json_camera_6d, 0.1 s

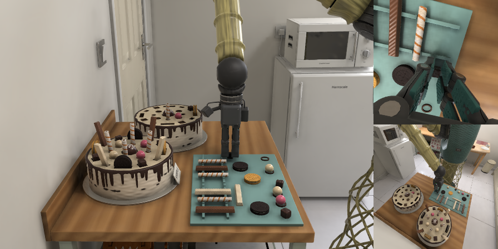R 129 74 1134, 2 94 35, 12 -35 93, 15. Base. Camera 512, -2 -94 -35
{"arm": {"position": [0.129, 0.074, 1.134], "rotation": [-0.993, -0.022, 0.115, 0.116, -0.347, 0.931], "gripper": 0.015}, "base": [0.000, 0.000, 0.000]}

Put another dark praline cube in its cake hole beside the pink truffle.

{"arm": {"position": [0.123, 0.047, 1.128], "rotation": [-0.984, -0.043, 0.172, 0.176, -0.345, 0.922], "gripper": 0.012}, "base": [0.000, 0.000, 0.000]}
